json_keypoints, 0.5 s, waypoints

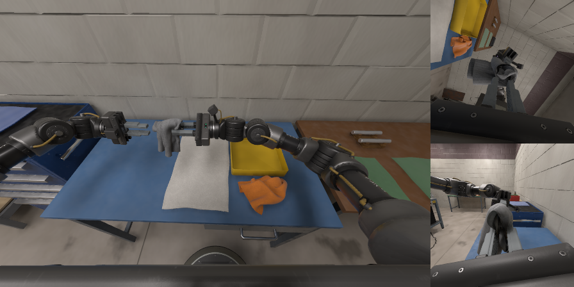R 509 139 1170, 1 100 1, 97 -1 24, 17. L 509 250 1169, -2 -100 -4, 19 -4 98, 18. Base. Head 0 48. Camera 129 0 1515, 67 0 -74, 0 -100 0
{"right": {"points": [508.2, 18.8, 1169.4, 491.0, 139.0, 1165.9, 526.8, 138.7, 1174.9]}, "left": {"points": [511.1, 369.4, 1173.5, 512.3, 248.7, 1187.2, 505.0, 250.4, 1150.2]}, "base": [0.0, 0.0, 0.000], "head": [-0.001, 0.837]}

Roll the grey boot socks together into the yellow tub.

{"right": {"points": [528.4, -47.5, 1155.9, 524.1, 73.2, 1160.7, 552.2, 70.9, 1151.1]}, "left": {"points": [505.9, 349.9, 1156.5, 471.0, 230.0, 1154.1, 479.7, 249.1, 1087.6]}}
